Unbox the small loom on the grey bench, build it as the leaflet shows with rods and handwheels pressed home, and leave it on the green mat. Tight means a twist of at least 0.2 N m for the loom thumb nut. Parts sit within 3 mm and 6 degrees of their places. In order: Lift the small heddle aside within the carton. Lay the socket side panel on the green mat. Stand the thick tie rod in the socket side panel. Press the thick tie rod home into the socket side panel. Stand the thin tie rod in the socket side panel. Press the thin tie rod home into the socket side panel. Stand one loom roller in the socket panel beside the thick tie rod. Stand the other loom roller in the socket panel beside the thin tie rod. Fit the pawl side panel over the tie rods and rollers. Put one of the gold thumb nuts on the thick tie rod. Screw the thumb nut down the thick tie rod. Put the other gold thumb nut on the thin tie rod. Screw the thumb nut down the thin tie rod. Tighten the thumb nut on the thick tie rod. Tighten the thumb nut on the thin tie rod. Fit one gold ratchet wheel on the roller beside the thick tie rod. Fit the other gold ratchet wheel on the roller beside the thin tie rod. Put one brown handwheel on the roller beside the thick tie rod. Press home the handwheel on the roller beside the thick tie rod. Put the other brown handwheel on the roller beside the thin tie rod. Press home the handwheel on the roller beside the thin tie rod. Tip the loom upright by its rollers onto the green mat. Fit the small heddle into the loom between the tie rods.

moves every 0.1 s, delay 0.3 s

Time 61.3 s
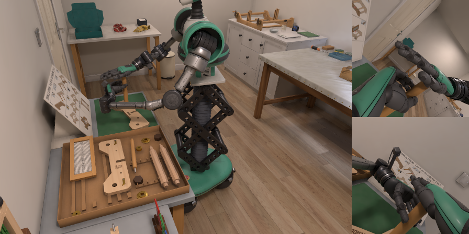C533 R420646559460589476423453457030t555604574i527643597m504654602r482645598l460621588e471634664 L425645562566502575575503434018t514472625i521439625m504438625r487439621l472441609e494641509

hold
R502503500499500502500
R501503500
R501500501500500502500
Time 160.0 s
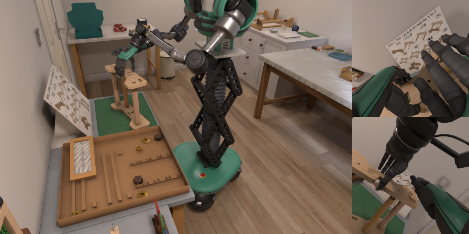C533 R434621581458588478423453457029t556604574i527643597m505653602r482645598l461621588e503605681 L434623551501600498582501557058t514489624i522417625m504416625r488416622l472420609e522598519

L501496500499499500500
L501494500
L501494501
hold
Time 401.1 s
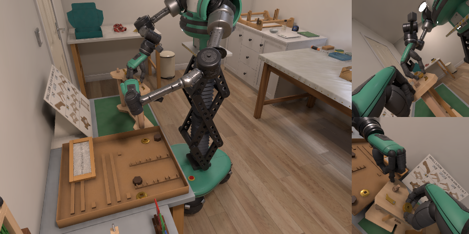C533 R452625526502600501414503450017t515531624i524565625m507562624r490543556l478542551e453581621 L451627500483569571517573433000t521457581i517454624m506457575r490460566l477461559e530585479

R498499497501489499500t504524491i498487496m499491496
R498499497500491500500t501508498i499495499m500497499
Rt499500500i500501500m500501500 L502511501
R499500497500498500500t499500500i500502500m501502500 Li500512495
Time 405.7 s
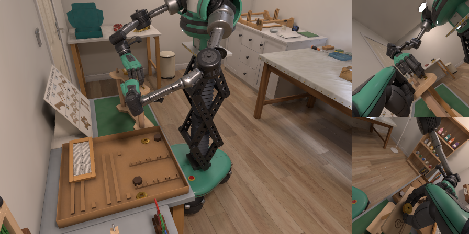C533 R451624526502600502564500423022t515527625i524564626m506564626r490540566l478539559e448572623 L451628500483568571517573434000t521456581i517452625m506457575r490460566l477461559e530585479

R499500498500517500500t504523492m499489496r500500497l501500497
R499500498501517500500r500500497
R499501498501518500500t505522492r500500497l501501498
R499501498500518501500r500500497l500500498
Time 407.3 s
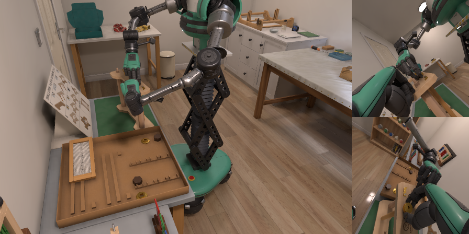C533 R451625526502600501509501400018t514531624i524565625m505562625r490542556l478541551e445570632 L451628500483569571517573434000t521456581i517452624m506457575r490460566l477461559e530585479

R499500498500520501500t504522492i498487496m500491496e500499499
R499500498501520501500
R499500498501520500500 Li505518491
R499500498501520500500
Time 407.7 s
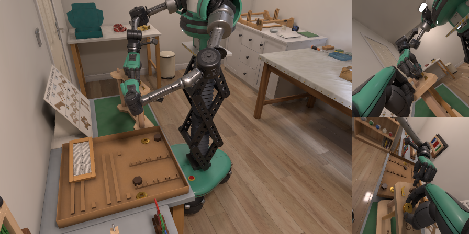C533 R451625526503600501485502401017t515531624i524565625m505561625r490543556l478542550e445570633 L451628500483568571517573434000t521456581i517453624m506457575r490460566l477461559e530585479

R499500498501520500500t504524491i498486495
R499500498501520501500
R499500497500520501500t504527490i497484495m500489495
R499500497500520500500t505530487i497483494m500487494e503502488
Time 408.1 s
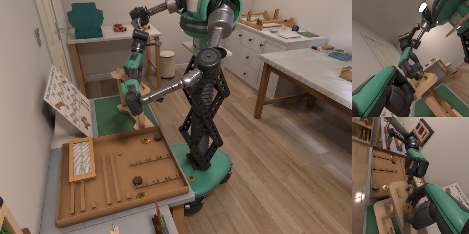C533 R451625526503600502458503409018t515531624i524565625m505561625r490543556l478542550e446571631 L451627500483568571517573434000t521456581i517453624m506457575r490460566l477461559e530585480

R499500498501521500500t506532486i497482493 Li505518491
R499500498501521501500
R499500497501520501500
R499500497501520500500 L502511500
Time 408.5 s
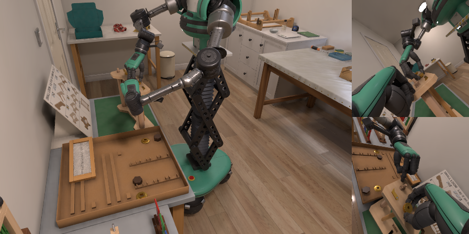C533 R451625526503600501434503425017t514531624i524564625m505561625r490543556l478542550e447573626 L451627500483569571517573434000t521456581i517453624m506457575r490460566l477461559e530585479

R499500498501516500500
hold
L501511500
R498500498500500500500
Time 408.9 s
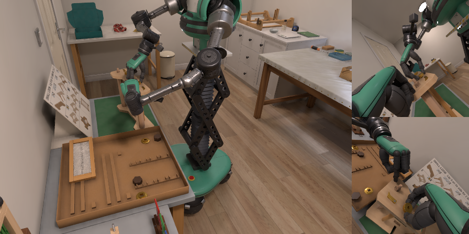C533 R452625526503600502416504446017t514531624i524564625m505561625r490543556l478542550e450575621 L451627500483569571517573434000t521456581i517454624m506457575r490460566l477461559e530585479

hold
Li505518492
hold
R498500498500497500500 Li504515493
R498499497500491500500
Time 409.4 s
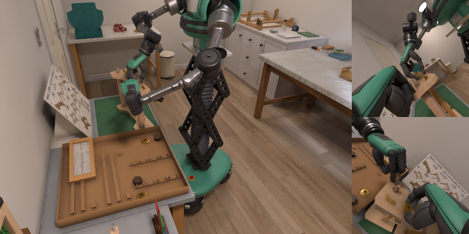C533 R452625526503600501414503450017t514531624i524564625m505561625r490543556l478542550e450575620 L451627500483569571517573434000t521456581i517454624m506457575r490460566l477461559e530585479

R497499498500490500500t503517494i499491497m500494497 Li504514493
R498499498499494500500t499500500i500499500m500501500 Li504514494
Rt499499500i500501500 Li503513494
R499500497500499500500t499499500i500501500m500502500
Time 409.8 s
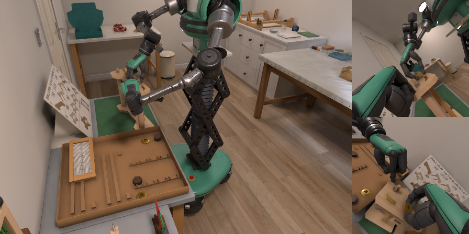C533 R451625526503600502417503444017t515531624i523564625m505561624r490543556l478542550e449574622 L451627500483569571517573433000t521457581i518455624m506457575r490460566l477461559e530585479

Rt499500500i500502500m500502500
Rt500499499i500503500m500503500
Rt501495499i500506500m500508500r500498503l501498502 Li503514494
Rt501495499i500504500r500497504l501498505
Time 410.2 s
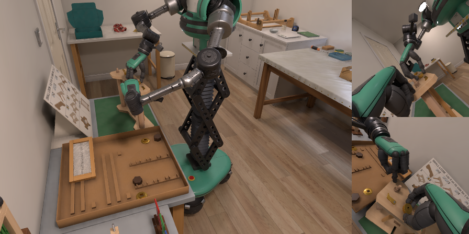C533 R451624525502600501419503441023t514527625i524566625m505563625r490543556l478542550e449574622 L451627500483569571517573433000t521456581i517453624m506457575r490460566l477461559e530585479

Rt501496500m501504500r500500505l500499504 Li503514494
Rt500499500r500500504l500499506
Rt500501501r500500502
Rr500500502 Li503513494
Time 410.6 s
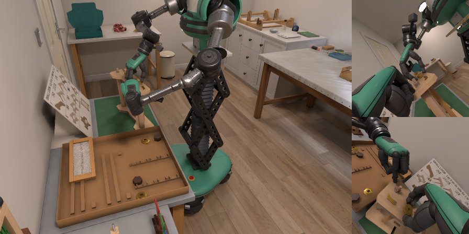C533 R451624525502600501419503441034t515522624i524571625m505571625r490541559l479540554e449574622 L451628500483569571517573433000t521456581i517453624m506457575r490460566l477461559e530585479

Rr500500502l501500502
Rr500500502 Li503514494
Rr500500502
R499501500500497500500
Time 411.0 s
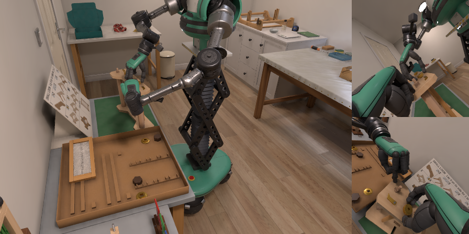C533 R451624525502600501419503441034t515522625i524571625m506571625r490541563l479539559e449574622 L451627500483569571517573434000t521456581i517453624m506457575r490460566l477461559e530585479

R498501501500491500500r500499501 Li503512495
R498501501500478499500r500499501e492492516
R499501500500462499500
R498501500499452499500
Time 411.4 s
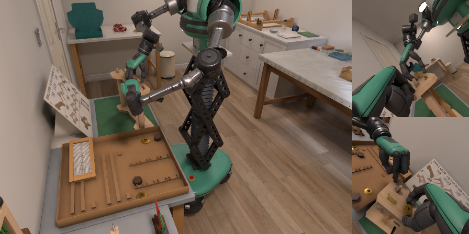C533 R451624526502600501423502437033t515523625i524571625m506571625r490541565l479539560e448574624 L451628500483569571517573434000t521456581i517452624m506457575r490460566l477461559e530585479

R498501500499450498500e492486518
R498502500499451498500e493483509 L501510500
R498501499498453499500
R498501498498454499500t500499500
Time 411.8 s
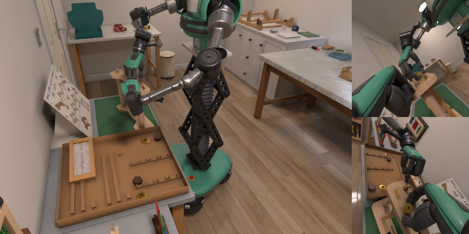C533 R451624526502600502471503404033t515523625i524571625m506571625r490540566l479539560e445569632 L451628500483569571517573433000t521456581i517452625m506457575r490460566l477461559e530585479

R499501498499453498500 Li502512495
R499501498499451498500
R500500498498462498500
R500500498499480499500 Li502511496
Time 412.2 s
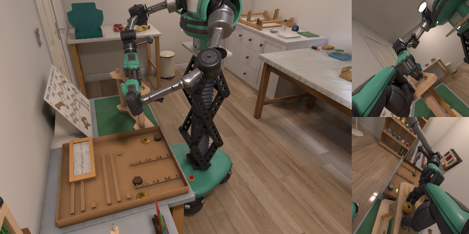C533 R451624526502600502535501406034t515522625i524571625m506571625r490540566l479539560e445568629 L451628500483569571517573433000t521456581i517452624m506457575r490460566l477461559e530585479

hold
Li502512495
Li502513494
Li503514494
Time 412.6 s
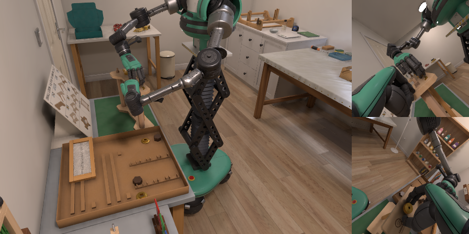C533 R451624526503600501565499424034t515522625i524571625m506571625r490540566l479539560e447570622 L451628500483569571517573433000t521456581i517451625m506457575r490460566l477461559e530585479

Rt500504500i500497500m500497500 L501510500
R499501498t500510500i500492500m500492500 L501511500i502513495
R499501498500501500500t500502499i500499500m500500501 Li503515494
R499501498t501511497i499495499m500496499r500500499l500501498
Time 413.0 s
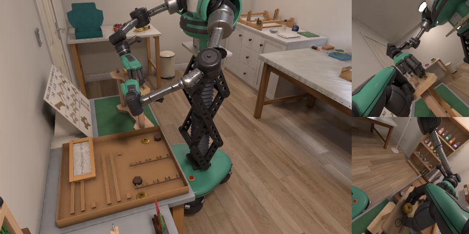C533 R451624526503600501565499424033t515523625i524570625m506570625r490540566l479539560e447570622 L451628500483569571517573433000t521456581i517450625m506457575r490460566l477461559e530585479

R499501499500502500500t502522493i498490497m499490496r500500497l500500497
R499501499500507500500t503533487i498483495m499484493l501500497
R499501498500513500500r500500497l501500497 Li503515493
R500501498500517500500t503523492i498487496m500491497r500500497
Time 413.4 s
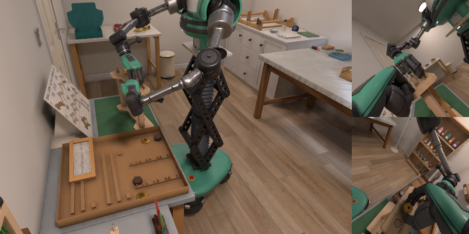C533 R451625526502600501564499423020t515530623i523566625m506564624r490540565l479539558e447570622 L451628500483569571517573434000t521456581i517451625m506457575r490460566l477461559e530585479

R500500498500518500500t504521493m500493498r500500497l500500498e495495512 Li503516493
R499501498501517500500t506524491i498487496m500491497r500500497l500500498 Li504516493
R499501498501517500500t506528488i498485495m500489495l500501498
R499501498500517500500t506526490i498486496m500491496r500501497l500501498 Li504517493
